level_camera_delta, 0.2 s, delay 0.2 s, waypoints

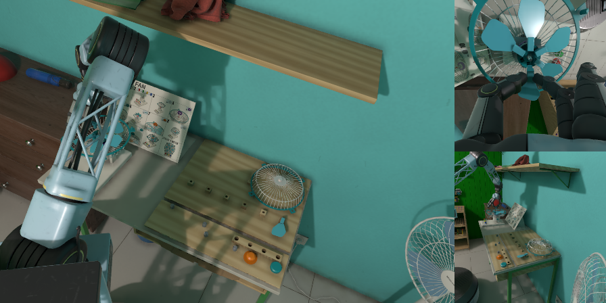R -430 919 1006, -9 99 -11, -34 -14 -93, 8, tips 0 -17 176, 30 103 173, 0 14 178, -30 95 176. Camera 1151, 10 71 70, 99 -14 0

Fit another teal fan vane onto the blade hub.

R495506501500500500492t500515494i500505496m500475488r500500500
